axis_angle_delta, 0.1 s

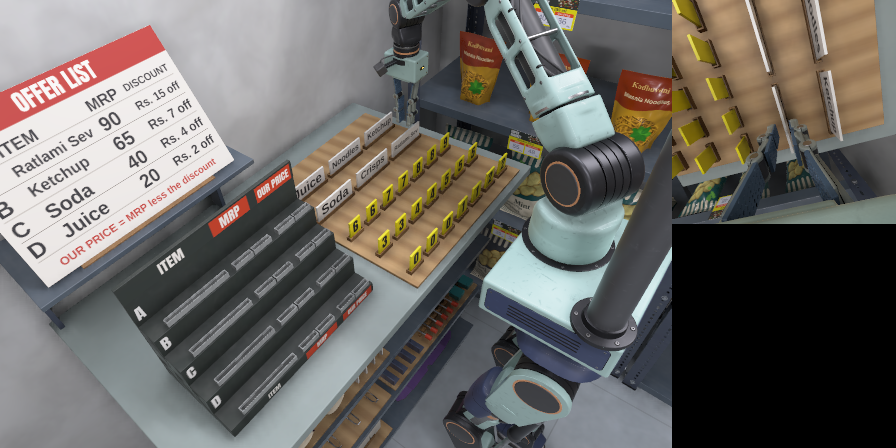R 567 -271 116, 0 1 -100, 100 0 0, 20. Base. Camera -94 656 847, 52 -48 -70, -75 -66 -10

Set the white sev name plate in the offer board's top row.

position: 0.0 0.0 -1.1; rotation: 0.00 0.00 1.00 0.5
base: 0.0 0.0 0.0
